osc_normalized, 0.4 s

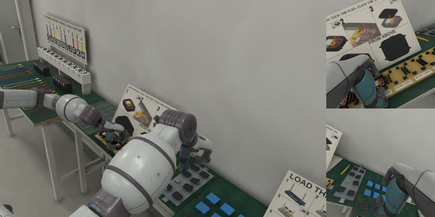R 787 -514 278, -1 1 -100, 100 0 -1, 22, tips 24 29 133, 25 87 135, 8 55 93. L 743 21 13, 6 -18 -98, -98 -18 -3, 22, tips 24 -29 133, 25 -88 135, 9 -54 88. Base. Camera 302 -979 868, 51 71 -49, 83 -55 8

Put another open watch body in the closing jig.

[0.000, 0.000, 0.000, 0.000, 0.000, 0.000, 0.63, 0.000, 0.000, 0.000, 0.000, 0.000, 0.000, 0.000, 0.000, 0.000, -0.009, 0.088, 0.210, -0.012, 0.005, -0.142, 0.56, -0.001, 0.015, 0.000, 0.000, -0.011, 0.000, 0.000, 0.001, 0.015, 0.000, 0.000, 0.000]
